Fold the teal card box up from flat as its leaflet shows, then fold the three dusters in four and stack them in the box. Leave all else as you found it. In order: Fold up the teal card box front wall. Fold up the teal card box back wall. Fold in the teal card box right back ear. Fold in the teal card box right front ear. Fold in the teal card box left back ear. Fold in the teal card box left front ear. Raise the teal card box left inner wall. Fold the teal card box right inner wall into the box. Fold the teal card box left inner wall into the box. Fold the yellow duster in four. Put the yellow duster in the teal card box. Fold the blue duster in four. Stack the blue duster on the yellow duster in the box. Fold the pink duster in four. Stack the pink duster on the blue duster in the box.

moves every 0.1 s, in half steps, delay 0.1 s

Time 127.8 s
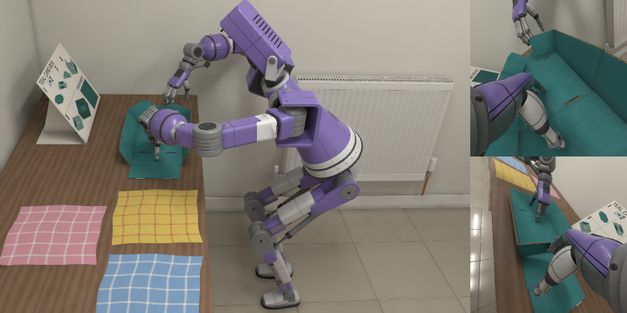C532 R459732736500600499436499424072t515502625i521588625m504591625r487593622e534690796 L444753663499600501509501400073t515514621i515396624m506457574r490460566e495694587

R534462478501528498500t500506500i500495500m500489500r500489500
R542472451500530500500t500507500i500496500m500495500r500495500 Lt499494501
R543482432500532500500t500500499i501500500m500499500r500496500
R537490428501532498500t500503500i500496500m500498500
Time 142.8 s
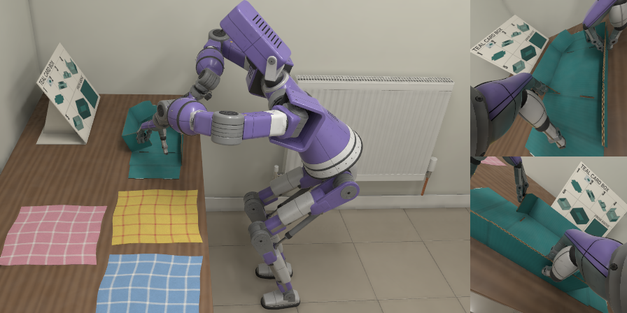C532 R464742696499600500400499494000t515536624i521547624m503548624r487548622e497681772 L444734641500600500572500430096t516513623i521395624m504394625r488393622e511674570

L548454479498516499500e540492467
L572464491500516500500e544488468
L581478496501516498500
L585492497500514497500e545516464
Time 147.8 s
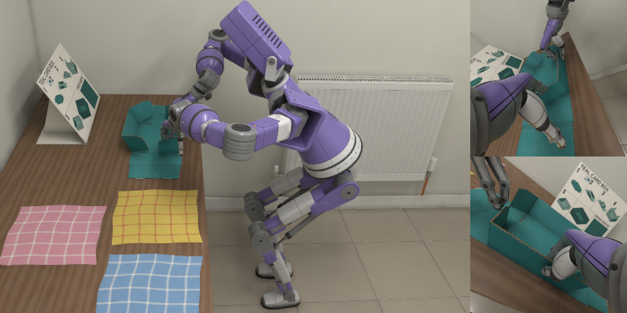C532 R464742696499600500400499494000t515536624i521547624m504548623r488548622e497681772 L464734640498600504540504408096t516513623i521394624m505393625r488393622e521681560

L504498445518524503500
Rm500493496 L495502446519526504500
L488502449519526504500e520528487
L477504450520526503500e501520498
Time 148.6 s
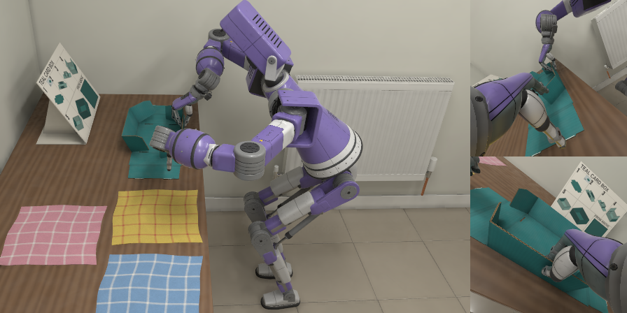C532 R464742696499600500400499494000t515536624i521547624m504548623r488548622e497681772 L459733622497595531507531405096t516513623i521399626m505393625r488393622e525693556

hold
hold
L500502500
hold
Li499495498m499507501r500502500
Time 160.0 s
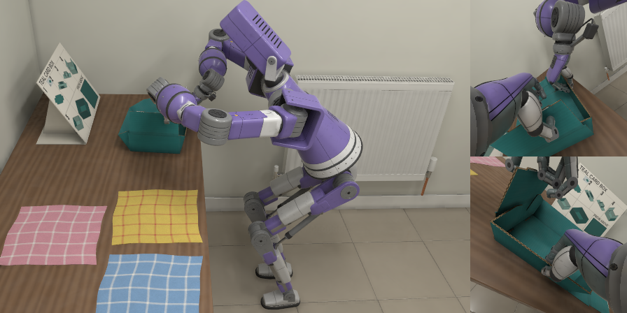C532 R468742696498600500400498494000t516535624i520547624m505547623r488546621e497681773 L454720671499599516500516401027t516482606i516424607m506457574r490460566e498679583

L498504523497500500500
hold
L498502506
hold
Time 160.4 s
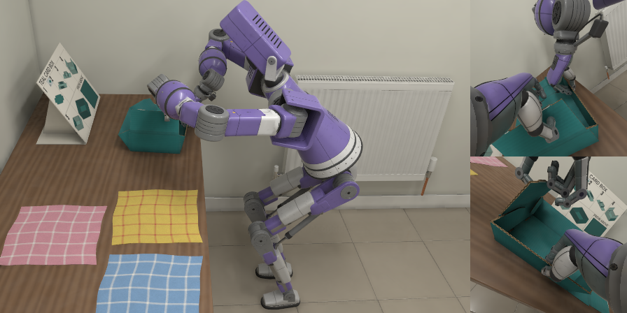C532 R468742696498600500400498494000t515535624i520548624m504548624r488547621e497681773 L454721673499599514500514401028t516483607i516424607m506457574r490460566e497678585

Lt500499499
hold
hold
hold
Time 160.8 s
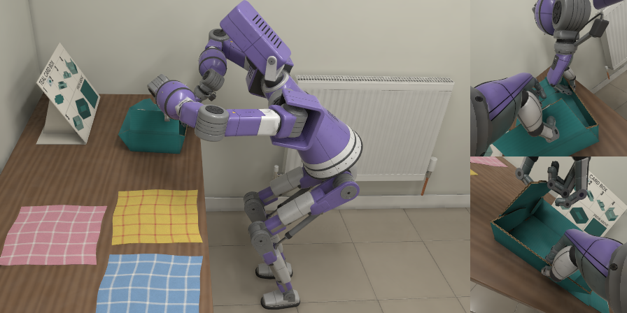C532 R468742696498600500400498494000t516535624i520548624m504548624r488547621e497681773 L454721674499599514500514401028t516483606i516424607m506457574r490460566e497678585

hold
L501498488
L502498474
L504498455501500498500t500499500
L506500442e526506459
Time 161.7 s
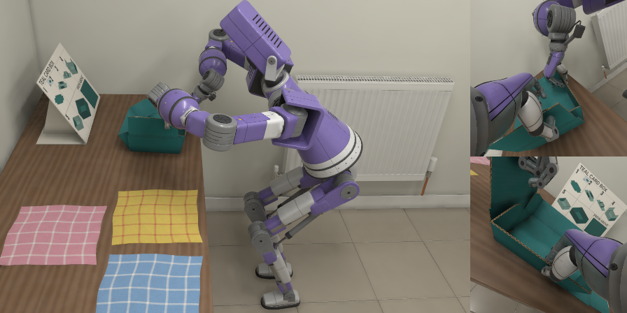C532 R468742696498600499400498494000t515535624i520548624m504547623r487547621e498681773 L456722657499599516501516401027t516482606i516424607m506457574r490460566e506682572

L524526448
L529526454
L539518464498490499500
L549508474494478498500
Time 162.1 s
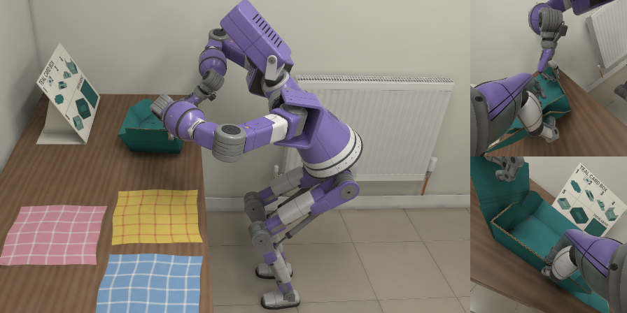C532 R468742696498600499400498494000t515535624i520548624m504547623r487547621e498681773 L462727647500599517501517401028t516483606i516424607m506457574r490460566e514685564

L559498484494472498500
L562494491494470498500
L562494497494472498500e553476472
L560492500496476499500e550474477
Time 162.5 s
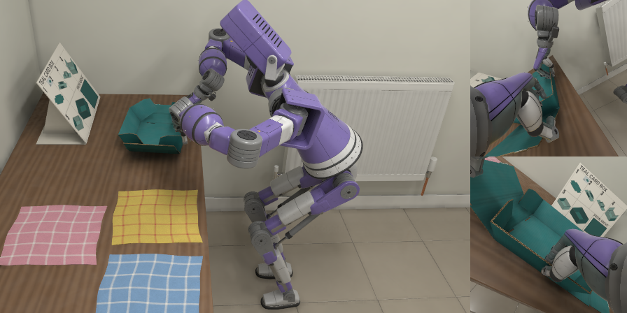C532 R468742696498600499400498494000t515535624i520548624m504547623r487547621e498681773 L473727644498599513519513403028t516483606i516424607m506457574r490460566e524683558

L549490502496480499500
L534492501498486499500
L516496502498492499500
L504500501
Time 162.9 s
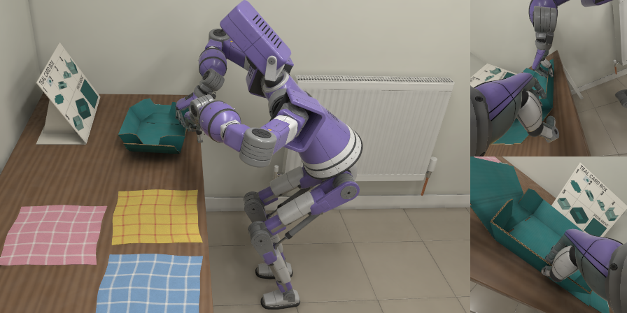C532 R468742696498600499400498494000t515535624i520548624m504547623r487547621e497681773 L484725644496599510534511407028t516483606i516424607m506457574r490460566e532679554

hold
hold
R504508501t502523491i499485492m500497498
R509504502t501508498i500495498m500499500
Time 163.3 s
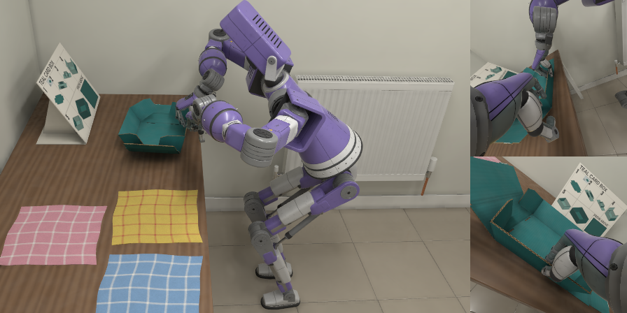C532 R468742696498600499400498494000t515535624i520548624m504547623r487547621e497681773 L484725644496599509535510407028t516483606i516424607m506457574r490460566e532679554

R510496503t500499500i500501500m500501500r500501500
R510486503t500499500
R504476501500498500500t500499500i500502500m500502500r500502500
R500474500501496498500t500499500i500502500m500503500r500503500
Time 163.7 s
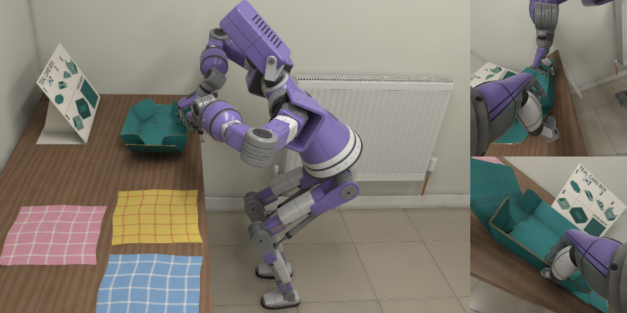C532 R470740697499600500400499494002t515532624i520550625m504549624r487548621e498679774 L484725644497600509535510407028t516483606i516424607m506457574r490460566e532679554

R499474502501496498500t500495499i500510501m500508500r500508500
R499474502501496498500t500489500i500515501m500512501r500515501
R500474503500496500500t500484499i500518500m500517501r500517501
R499474504500496500500t500485500i500518500m500518501r501517500
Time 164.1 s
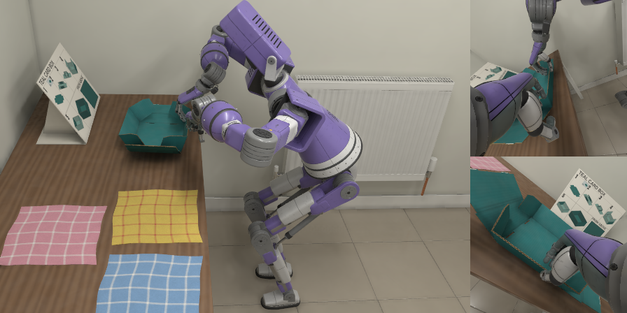C532 R470735697499600500400499491021t515525624i521562625m504559624r487560622e500677774 L484725644497599509535510407028t516483606i516424607m506457574r490460566e532679554

R499474504501496498500t500492500i500513500m500515501
R499476504500496497500t500499501r500510500
R500480503500496497500
R500486503
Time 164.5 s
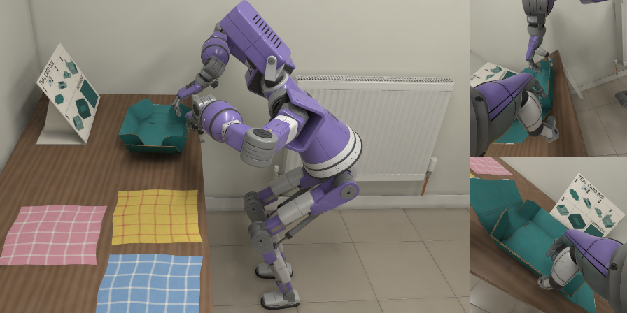C532 R470729698501600500401501488047t515515625i521577625m504577625r488577622e503674776 L484725644497599509535510407028t516483606i516424607m506457574r490460566e532679554

R499492502m500501500
hold
hold
hold
R500496513500492503500 L499500504500494500500
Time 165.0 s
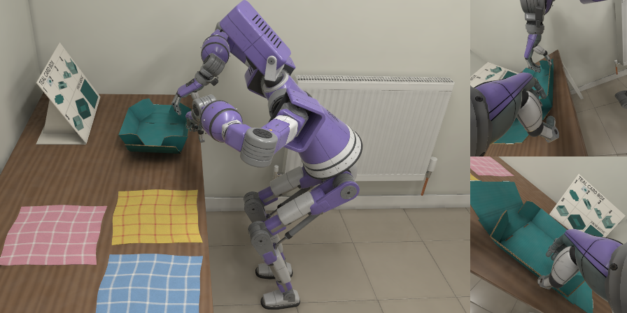C532 R469728698501600500401501487047t515516625i521577625m504578625r487578622e503674777 L484725644497600509535510407028t516483606i516424607m506457574r490460566e532679554

R498492529499484504500 L500498510498486499500
R498488546498476503500e564534555 L500498517497478498500
R497486558498470503500 L499500522495470496500e479492512
R496486562496468505500 L496500525495468496500
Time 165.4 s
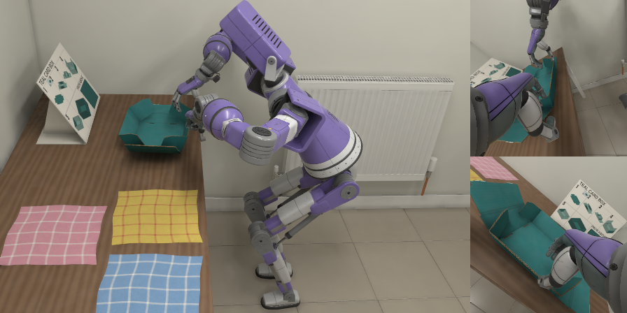C532 R469726705499600499403498474047t515516625i521577625m504578625r487578622e516680787 L484725646497600508546508412028t516483606i516424607m506457574r490460566e530677555

R496488562498468506500 L495500526497466498500
R497492560498468506500 L497500528497466498500
R497494560499468504500 L497500530497468498500e458488529
R494496561499468504500 L496500532497468498500e454488535
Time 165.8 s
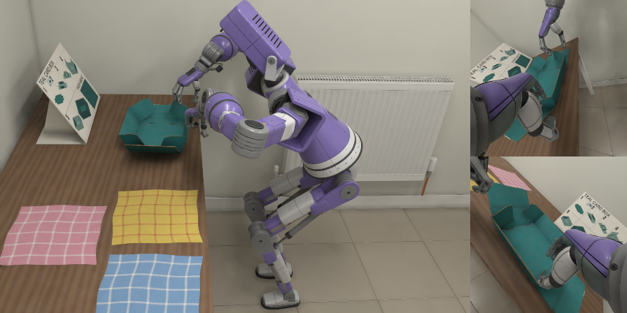C532 R468724718495600497412494452047t515516625i521577625m504578625r487578622e533688795 L483725651498600504566504425028t516483606i516424607m506457574r490460566e522673561

R494498558498466503500 L495500534498466496500
R494498558496466505500 L494498535497466498500
R491500558494468505500 L492500537497466498500
R487504558494468505500 L492500537497466498500
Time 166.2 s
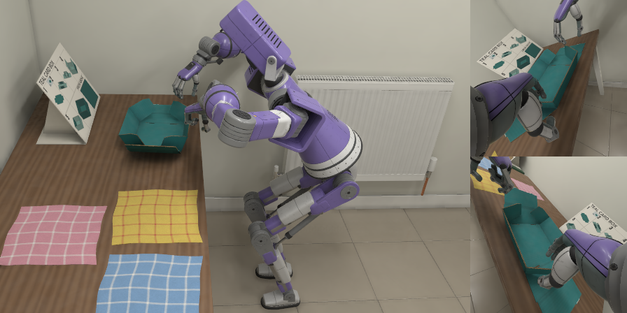C532 R467724730493599493426490433047t515516625i521577625m504578625r487578622e543693798 L482725659499600501582501443028t516483606i516424607m506457574r490460566e512669571

R482508554492468507500 L492502537498468499500
R476510555492468507500 L489502542500468500500
R472512554492468507500 L485504544500466500500e457476573
R469516552491468506500 L482504547500466500500e461476578
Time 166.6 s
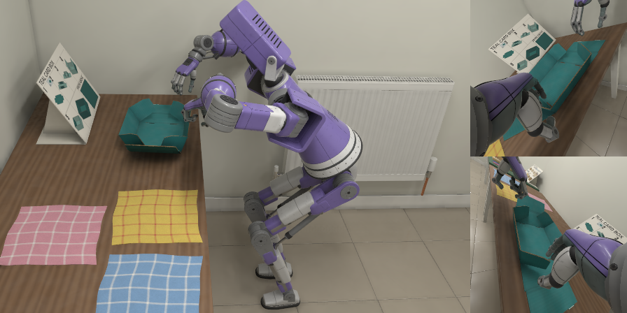C532 R463725741491598485444483419047t515516625i521577625m504578625r487578622e544694798 L480725667500600500593500464028t516483606i516424607m506457574r490460566e502664585

R466518549491468506500 L480506547500466500500
R460520550492468507500 L478508549500466500500
R460522547494468505500 L477508550500468500500
R467520538495474504500 L480506543500474500500
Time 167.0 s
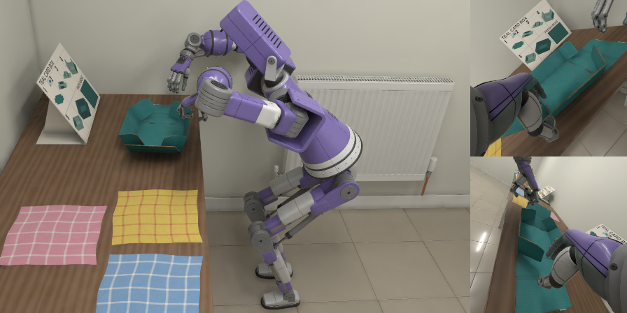C532 R455729752491597476465475410047t515516625i521577625m504578625r487578622e535691796 L475726677500600500599500489028t516483606i516424607m506457574r490460566e495662602

R475514526496482505500 L484504531500482500500
R486508515 L494502515499490502500e489510524
R496502505 Le494510508
R500500500500500500500
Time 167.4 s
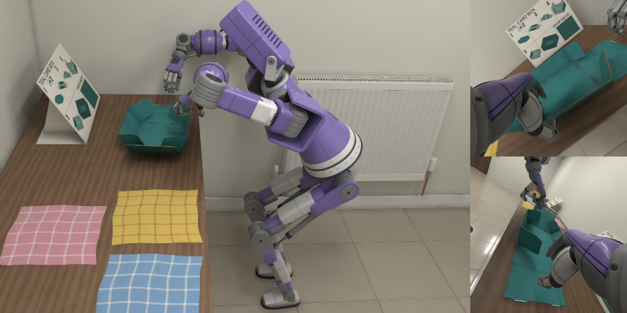C532 R451731756492596473476472407047t515516625i521577625m504578625r487578622e530689794 L473727682500600500600500500028t516483606i516424607m506457574r490460566e493663608

L500500500
hold
hold
Lt501501504i500497506m500500504r500500501
Lt502508512i500488514m499497520r500502513
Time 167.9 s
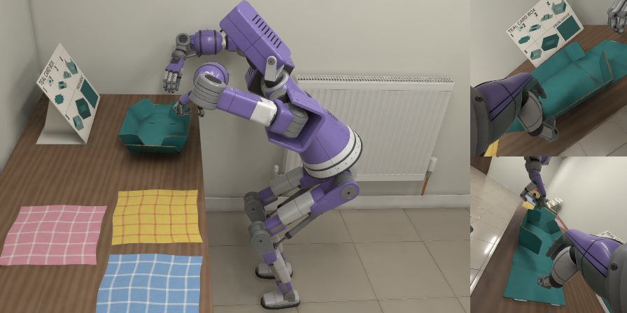C532 R451731756492596473476472407047t515516625i521577625m504578625r487578622e529689794 L473727682500600500600500500028t516483606i516424607m506457574r490460566e493663608

Lt499519517i502478516m498476542r499489539
Lt497525512i504477509m498445544r497453553
Lt499519504i505486502m499448527r498436539
Lt500510499m500464508r499454514
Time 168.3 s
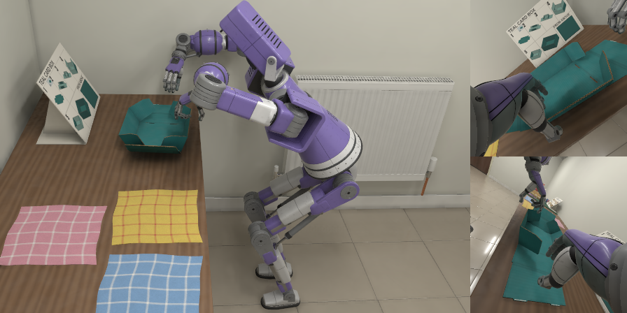C532 R451731756492596473476472407047t515516625i521577625m504578625r487578622e530689794 L473727682500600500600500500071t516501624i518400625m504433618r489447608e493663608

Lt500504499i501499500m500484500r500477500
Lr500489498
hold
Rt500498500i500503501m500497499 Lr500497499
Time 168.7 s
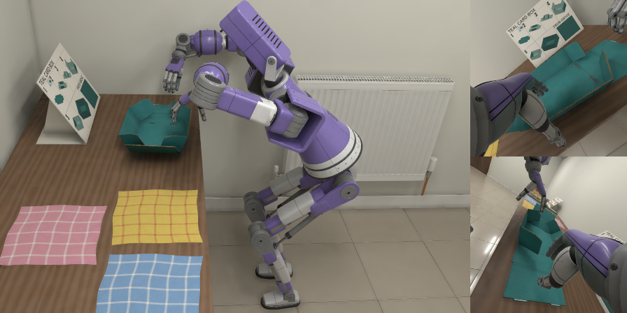C532 R451731756492596473476472407047t515516625i521577625m504578625r487578622e530689794 L473727682500600500600500500096t515512623i521394624m504395626r488396623e493663608

Rt500491501i499512502m501484491r500492498
Rt500481500i497519500m501471474r501470480
Rt500477499i495519499m502471457r502464460
Rt500481497i498516497m500484465r503477454
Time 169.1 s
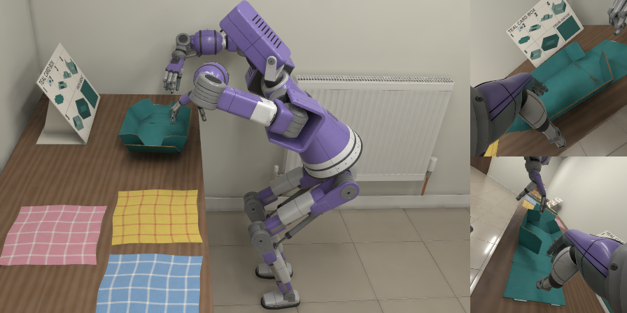C532 R451731756492596473476472407053t515506626i519590627m506559614r487564616e530689794 L473727682500600500600500500096t515512623i521395624m504394626r487393622e493663608

Ri498509498r501493468
Rt500496499i499504499m501499492r501499485
Rm501500495r500500494
Ri499500500r500500497
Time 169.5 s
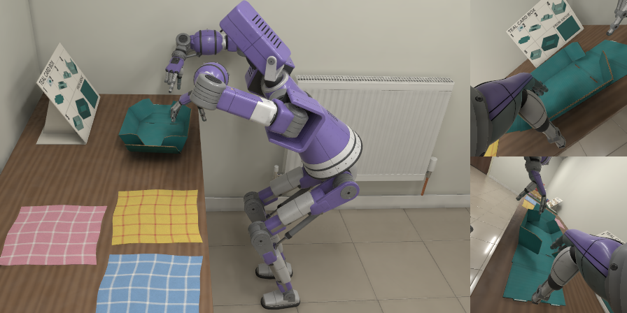C532 R451731756492596473476472407072t515488623i516605624m506543577r490540568e530689794 L473727682500600500600500500096t515512623i521395624m504394626r487393622e493663608

hold
Lt500494501i500501500m500501499r500502500
L498504499t500489501i500506501m500507500r500507500
L497510500t500485501i500511501m500512500r500512500
L494518501501498498500t500487500i500514500m500512500r500512500
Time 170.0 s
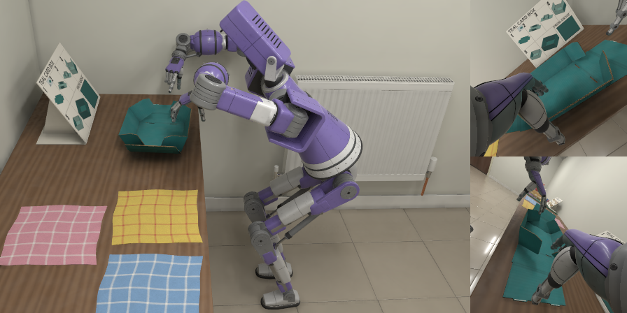C532 R451731756492596473476472407072t515488623i516605624m507544575r490540566e530689794 L473727682500600500600500500094t515506624i521397625m504397625r488397622e493663608

L493522500t500488500i500512500m500512500r500512500
L493524500t500488500i500511500m500512500r500512500
L496526499t500493500i500511500m500512500r500512500
L496528499t500495500i500505500m500505500r500505500
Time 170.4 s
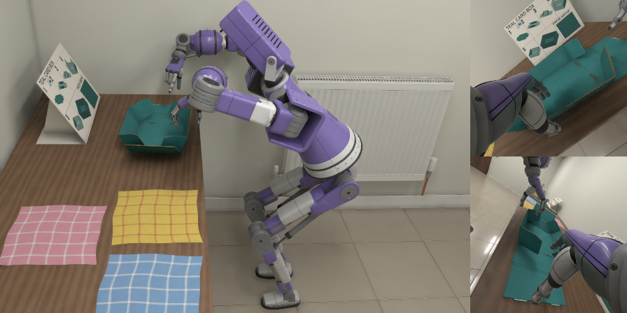C532 R451731756492596473476472407072t515488623i515605624m507544575r490540566e530689794 L471732682501600500600499501057t515488624i521416625m504415625r488415622e491667609

L497526500i500505500m500505500r500505500
L497526500t500495500m500501500e495512504
L497526500t500501500i500501500m500501500r500501500e496506505
L497522500t500496500i500503500m500502500r500501500
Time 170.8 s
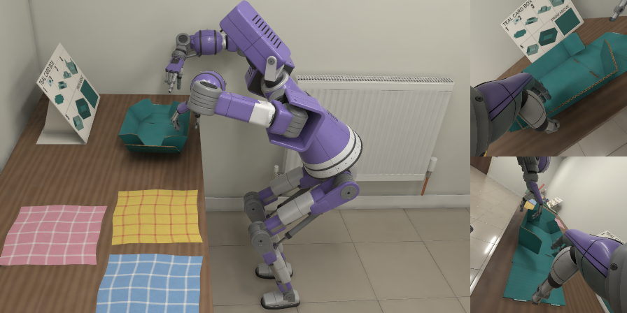C532 R451731756492596473476472407072t515488623i515605624m507544575r490540566e530689794 L471738682501600500600499501047t515483624i521422625m504420625r488421622e490670609

L498518499t500501500i501500500m500502500
L498510499
L500504500i500499500
hold
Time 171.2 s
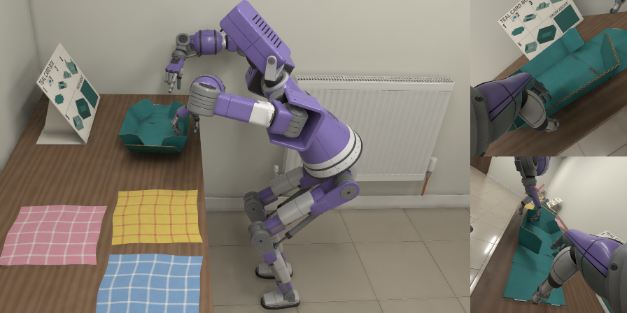C532 R451731756492596473476472407072t515488623i515605624m507544575r490540566e529689794 L470741682501600500600499501046t515483624i521423625m504422625r488422622e490671610

hold
Rt500501500i500499500 Lt500498500i500502500m500502500r500502500
Rt500507501i500493501 Lt500495500i500505500m500505500r500505500
Rt500512501i500489501 Li500505500m500505500r500505500
Rt500513500i500486497 Lt500495500i500505500m500505500r500505500
Rt500512495i500486491 Lt500496500i500505500m500505500r500505500
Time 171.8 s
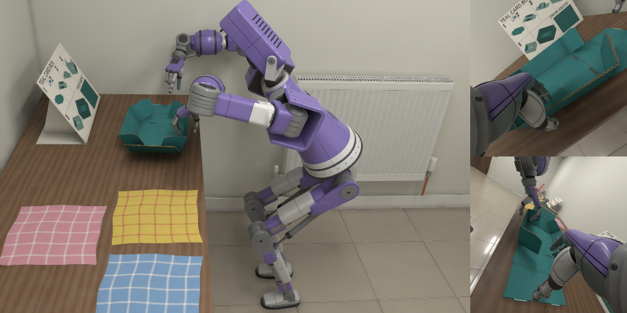C532 R451731756492596473476472407057t515497624i516595625m507544575r490540566e529689794 L470741682501600500600499501038t515480624i521427625m504427625r488427622e490671610

Rt500512488i500487484 Lt500496500i500505500m500505500r500505500
Rt500512484i500490486 Lt500496500i500505500m500505500r500505500
Rt500506490i500497492 Lt500496500i500505500m500505500r500505500
Rt500505493i500498498 Lt500495500i500505500m500505500r500505500
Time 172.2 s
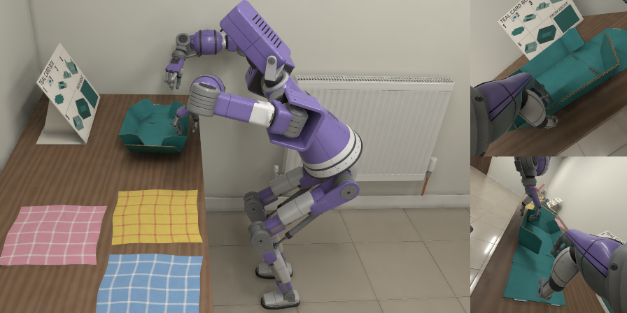C532 R451731756492596473476472407034t516512613i516579610m507544575r490540566e529689794 L470741682501600500600499501028t515476625i521433625m504433625r488432622e490671610

Rt500504498i500497499m500500499 Lt500495500i500505500m500505500r500505500
Rt500500499i500499500 Lt500495500i500505500m500505500r500506500
Rt500501499 Lt500495500i500506500m500505500r500506500
Lt500495500i500506500m500505500r500506500
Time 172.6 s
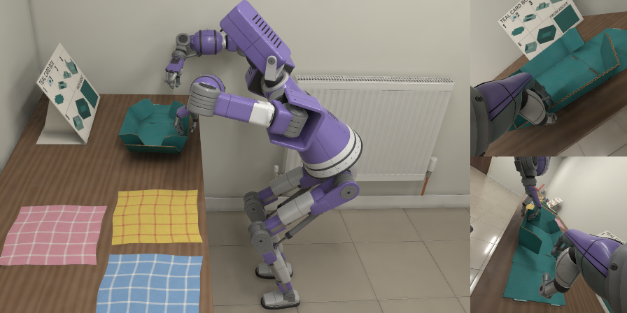C532 R451731756492596473476472407028t516517607i516576607m507544574r490540566e529689794 L470741682501600500600499501014t515469625i521440626m504440625r488440622e490671610

Rm500500501 Lt500495500i500506500m500505500r500506500
Lt500495500i500506500m500505500r500506500
Lt499495500i500505500m500505500
Lt500497499i500503499m500501499r500504500
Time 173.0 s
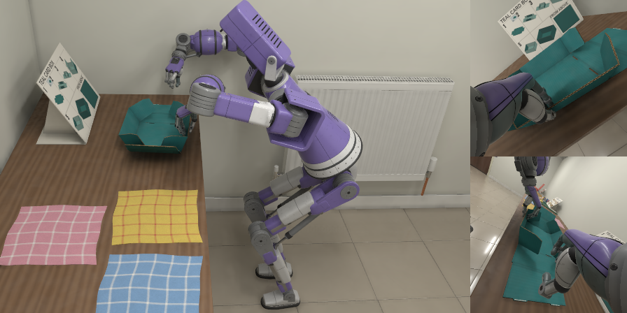C532 R451731756492596473476472407027t516518606i516577608m507544575r490540566e529689794 L470741682501600500600499501003t515464625i521446626m504446626r488447622e490671610

Lt501484494i499509496m500503498r500504499
Lt503473487i499515492m500507495r501505498
Lt504467484i499517491m501508496r501506497
L500502500500500500500t504469485
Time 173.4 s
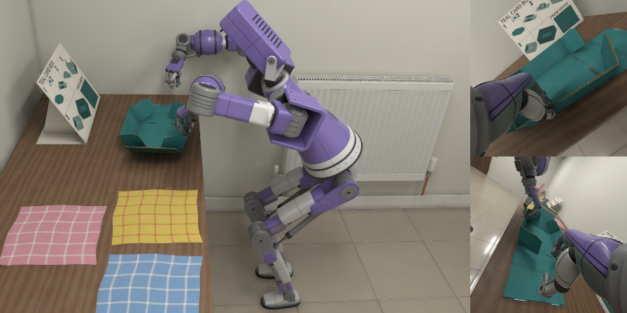C532 R451731756492596473476472407027t516518606i516577608m507544575r490540566e529689794 L470741682500600500600500501000t516462624i522448626m504448624r488449622e490671610

Lt504469485i498519491m501508497
Lr501505498
hold
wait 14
R497502500 L498498499501498498500
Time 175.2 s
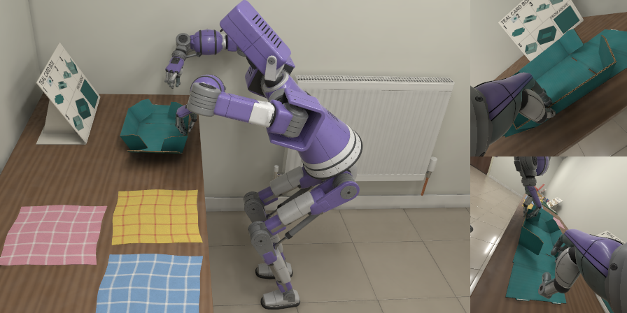C532 R451731756492596473476472407027t516518606i516577608m507544575r490540566e529689794 L470741682500600500600500501000t516461624i520448626m505449624r488450622e490671610

R494504498497498500500 L496494495501496498500
R488506496494496501500 L493488492500496500500
R485508496492498501500 L489482492500496500500
R482510497490498503500 L489480492500494500500
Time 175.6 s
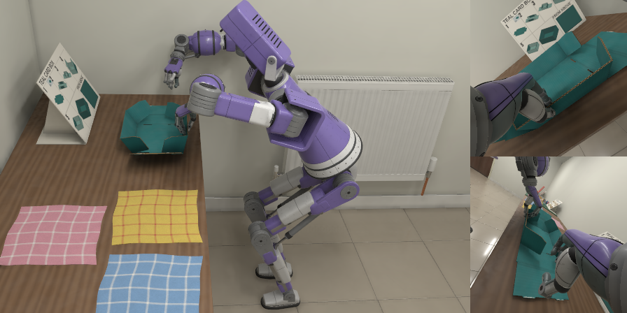C532 R449732756492595469477468408027t516518606i516577608m507544575r490540566e527689793 L469739681500600500600500503000t516461624i520448626m505449625r488451622e490670609

R482510497492498501500 L489482492500494500500
R482508497492496501500 L487482490501494498500
R484508495492496501500 L487482490501494498500
R484510495490498503500e477512490 L490480490500494500500
